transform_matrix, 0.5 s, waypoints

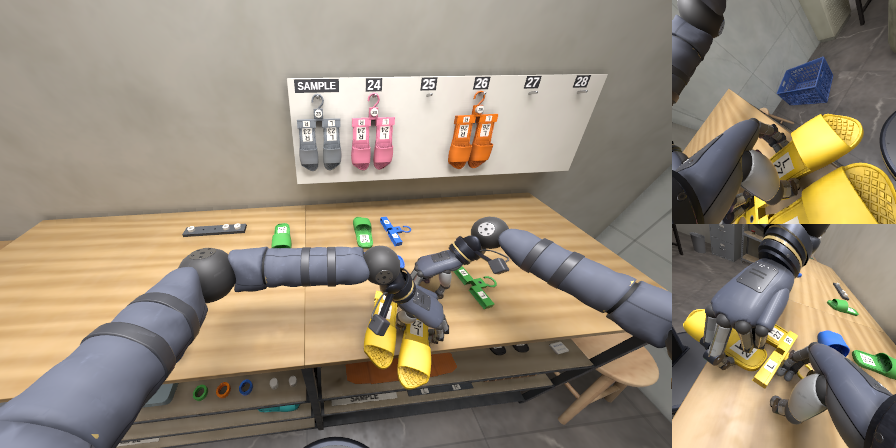R 459 -242 17, -27 5 -96, 18 98 0, 30, tips 15 25 124, 24 69 125, 7 69 125, -10 40 66, -21 39 60. L 370 -193 19, 6 -5 -100, 34 94 -3, 46, tips 15 -16 124, 23 -77 125, 6 -76 125, -10 -42 56, -22 -41 51. Base. Head -1 40. Camera 135 -1 542, 77 -1 -64, -2 -100 0
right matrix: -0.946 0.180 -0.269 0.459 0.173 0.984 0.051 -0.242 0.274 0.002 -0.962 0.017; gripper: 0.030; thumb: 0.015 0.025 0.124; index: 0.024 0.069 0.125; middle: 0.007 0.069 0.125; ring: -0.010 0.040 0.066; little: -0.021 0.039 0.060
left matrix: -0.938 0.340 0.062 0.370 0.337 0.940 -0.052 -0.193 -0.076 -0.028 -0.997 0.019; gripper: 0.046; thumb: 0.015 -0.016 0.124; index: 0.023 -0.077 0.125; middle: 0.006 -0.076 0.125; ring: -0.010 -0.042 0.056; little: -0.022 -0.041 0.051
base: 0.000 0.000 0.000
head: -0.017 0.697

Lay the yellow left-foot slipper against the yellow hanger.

right matrix: -0.946 0.180 -0.269 0.459 0.173 0.984 0.052 -0.242 0.274 0.002 -0.962 0.016; thumb: 0.015 0.024 0.124; index: 0.024 0.070 0.125; middle: 0.007 0.069 0.126
left matrix: -0.938 0.340 0.062 0.387 0.337 0.940 -0.051 -0.199 -0.076 -0.027 -0.997 0.019; gripper: 0.034; thumb: 0.016 -0.029 0.122; index: 0.023 -0.071 0.124; middle: 0.006 -0.071 0.124; ring: -0.011 -0.042 0.057; little: -0.021 -0.041 0.051
